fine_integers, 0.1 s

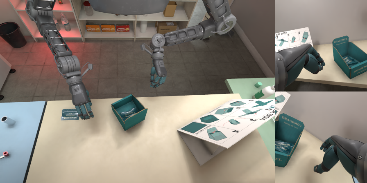R 371 -200 111, 29 18 -94, 93 18 32, 64, tips 15 7 124, 21 86 125, 4 86 125, -13 87 121. L 248 114 114, 40 -30 -87, -88 -39 -27, 0, tips 11 -43 121, 21 -49 125, 3 -52 126, -13 -51 121. Camera 660 -44 745, -51 10 -86, 9 99 7
37095,-19994,11112,18742,23248,5043,6419,1519,699,12424,2101,8625,12518,380,8612,12493,-1298,8659,12143,24829,11415,11384,24790,-17220,8082,0,1055,-4347,12098,2134,-4900,12500,307,-5153,12601,-1255,-5077,12145

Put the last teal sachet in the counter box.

35995,-23819,9716,20365,21389,4889,6414,1525,708,12426,2042,8715,12521,384,8615,12489,-1294,8662,12139,24810,11438,11383,24798,-17221,8087,0,1002,-4263,12069,2111,-4761,12448,371,-4958,12530,-1259,-5053,12154
